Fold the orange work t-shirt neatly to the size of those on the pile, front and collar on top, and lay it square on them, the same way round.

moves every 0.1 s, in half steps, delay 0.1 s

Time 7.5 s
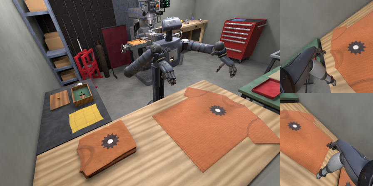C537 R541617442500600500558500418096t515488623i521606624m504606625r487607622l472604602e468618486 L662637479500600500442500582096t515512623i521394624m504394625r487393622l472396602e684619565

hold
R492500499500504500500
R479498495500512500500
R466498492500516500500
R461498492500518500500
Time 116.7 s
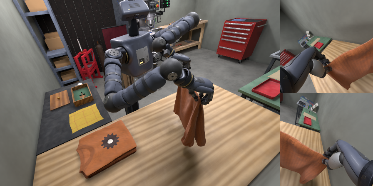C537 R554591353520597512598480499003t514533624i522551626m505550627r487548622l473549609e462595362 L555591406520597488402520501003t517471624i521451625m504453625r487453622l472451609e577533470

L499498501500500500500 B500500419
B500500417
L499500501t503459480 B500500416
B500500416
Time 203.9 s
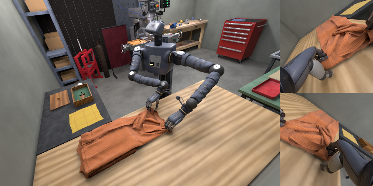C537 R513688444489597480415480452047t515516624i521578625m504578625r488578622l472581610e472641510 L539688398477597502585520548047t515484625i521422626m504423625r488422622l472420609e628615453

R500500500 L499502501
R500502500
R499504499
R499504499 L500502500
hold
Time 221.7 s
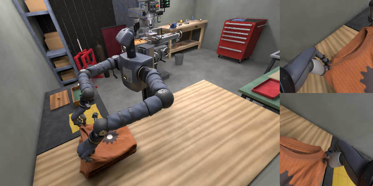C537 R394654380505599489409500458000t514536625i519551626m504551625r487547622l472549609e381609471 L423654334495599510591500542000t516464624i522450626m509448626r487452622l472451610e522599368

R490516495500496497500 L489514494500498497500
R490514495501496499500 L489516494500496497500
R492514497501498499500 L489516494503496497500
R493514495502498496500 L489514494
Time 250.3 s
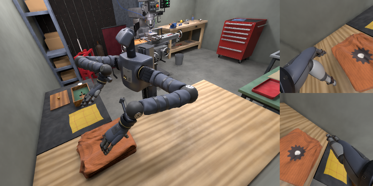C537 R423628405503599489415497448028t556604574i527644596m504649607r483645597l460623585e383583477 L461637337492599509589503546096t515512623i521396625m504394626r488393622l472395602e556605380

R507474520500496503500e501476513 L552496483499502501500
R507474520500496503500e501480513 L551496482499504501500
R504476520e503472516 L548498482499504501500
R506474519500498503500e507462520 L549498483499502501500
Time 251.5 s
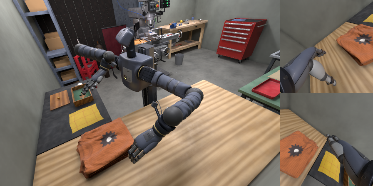C537 R427612417497599486418490443028t556604574i527644596m504650606r483645597l460623585e385565487 L493635325487599505591510540096t515512623i521396625m504394626r488393622l472395602e568616389

L497500500
hold
hold
hold
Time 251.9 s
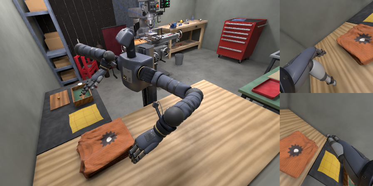C537 R427612417497599487418490443028t556604574i527644596m504650606r483645597l460623585e385565487 L494635325487599505591510540096t515512623i521396625m504394626r488393622l472395602e568616389

R501500501
R501500501
hold
hold
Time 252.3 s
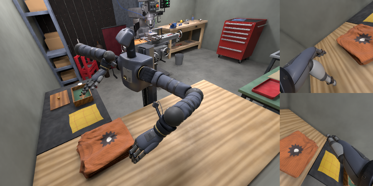C537 R428612417497599487418490443028t556604574i527644596m504650606r483645597l460623585e385565487 L494635325487599505591510540096t515512623i521396625m504394626r488393622l472395602e568616389

hold
hold
hold
hold
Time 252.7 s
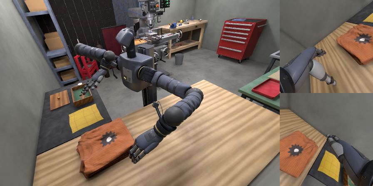C537 R428612417497599487418490443028t556604574i527644596m504650606r483645597l460623585e385565487 L494635325487599505591510540096t515512623i521396625m504394626r488393622l472395602e568616389

hold
hold
hold
hold
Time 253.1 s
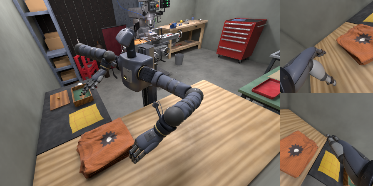C537 R428612417497599487418490443028t556604574i527644596m504650606r483645597l460623585e385565487 L494635325487599505591510540096t515512623i521396625m504394626r488393622l472395602e568616389

done
